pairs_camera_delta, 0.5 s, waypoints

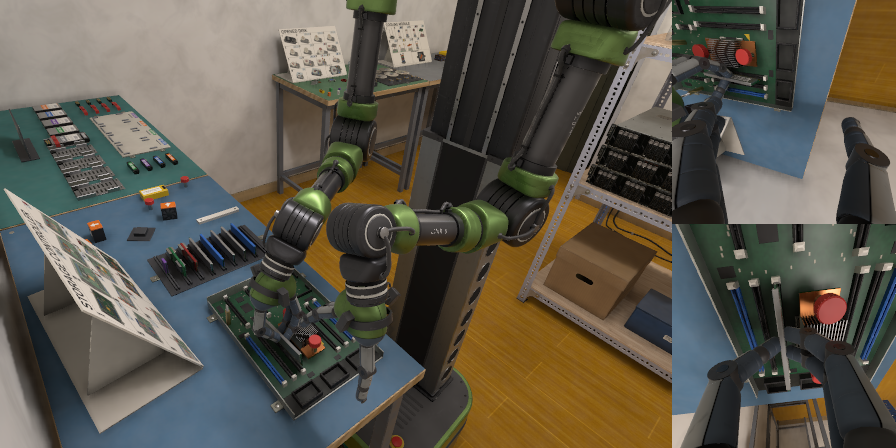R -112 220 825, 5 86 51, 78 -35 52, 0, tips 0 -10 144, 12 7 146, -12 7 146. L -1 213 674, -34 70 62, 57 68 -46, 126, tips 0 75 146, 12 -74 147, -12 -74 147. Base. Camera 702, 7 -82 -57

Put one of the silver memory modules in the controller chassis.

R: position x=+1 y=+4 z=+4 rotation rx=+0.3 ry=+0.1 rz=-0.1 grip=-1 thumb thumb_x=+0 thumb_y=+9 thumb_z=-3 index index_x=+0 index_y=-10 index_z=-4 middle middle_x=+0 middle_y=-8 middle_z=-3 | L: position x=+0 y=+0 z=+0 grip=-1 thumb thumb_x=+0 thumb_y=+0 thumb_z=+0 index index_x=+0 index_y=+0 index_z=+0 middle middle_x=+0 middle_y=+0 middle_z=+0 | base forward=+0 left=+0 turn_left=+0.0
